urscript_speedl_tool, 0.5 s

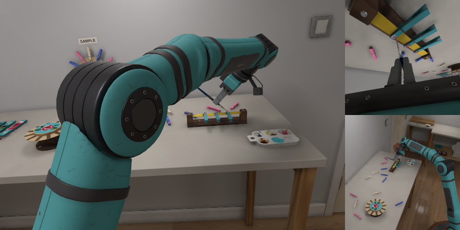R 139 299 788, -53 78 32, -52 0 -85, 6. Camera 386, -4 40 92, 100 9 0

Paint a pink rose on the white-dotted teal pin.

speedl(in_tool([0.003, -0.010, 0.002, 0.00, 0.00, 0.00]), a=5)
rq_move(255)
